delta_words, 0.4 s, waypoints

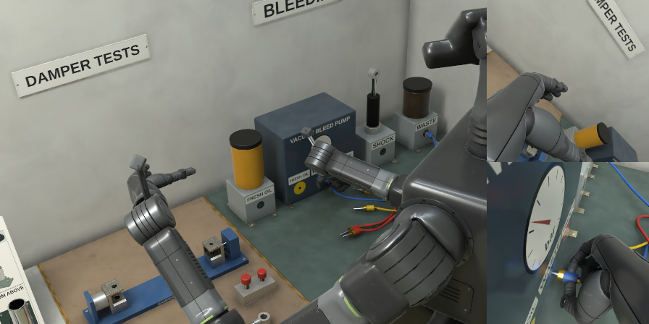R 149 1086 1518, -32 88 34, 87 13 48, 1, tips 14 36 105, 18 60 108, 7 45 63, -11 43 55, -22 42 50. L -221 736 1116, 49 17 86, 87 -21 -45, 96, tips 15 12 123, 21 -106 124, 4 -106 125, -13 -107 122, -28 -104 102. Base. Camera 1124, -5 54 84, 100 8 0

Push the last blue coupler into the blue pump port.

R left 2 down 2 away 2 tipaway 0 close 1t508525482i507473479m500500500r501500499l501500500 L left 1 down 1 away 2 tipaway 0 B500500500
